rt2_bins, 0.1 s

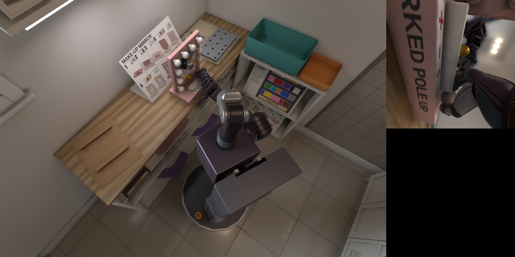R 592 -227 858, 51 -67 -53, 85 49 20, 27, tips 13 18 104, 20 57 105, 6 58 105, -8 34 52, -17 33 47. Base. Camera -130 191 1817, 40 -17 -90, -46 -89 -4

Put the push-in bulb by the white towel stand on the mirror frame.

0 128 128 130 128 128 128 215 128 128 128 128 128 128 128 128 128 128 128 127 127 128 127 128 128 128
